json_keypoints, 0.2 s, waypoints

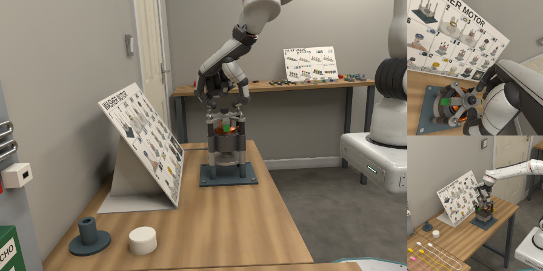R 551 -6 997, -14 -11 -98, 86 -51 -6, 28, tips 23 32 154, 23 101 156, 9 62 105, -14 57 94, -30 55 84. Base. Camera 599 871 1165, 2 -96 -27, -100 0 -6
{"arm": {"points": [567.9, 6.9, 1115.5, 530.8, 6.1, 998.9, 572.1, -18.2, 995.8], "thumb": [23.3, 32.2, 154.4], "index": [23.2, 101.2, 156.4], "middle": [8.8, 61.8, 105.1], "ring": [-14.3, 57.2, 93.5], "little": [-30.0, 55.4, 84.4]}, "base": [0.0, 0.0, 0.000]}

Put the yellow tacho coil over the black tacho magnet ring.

{"arm": {"points": [567.3, 3.0, 1133.0, 530.3, 3.6, 1016.4, 571.6, -20.7, 1013.0], "thumb": [22.9, 32.0, 154.4], "index": [22.9, 101.3, 156.2], "middle": [8.8, 61.8, 104.6], "ring": [-14.5, 57.5, 93.5], "little": [-29.5, 55.3, 84.5]}, "base": [0.1, 0.0, 0.000]}
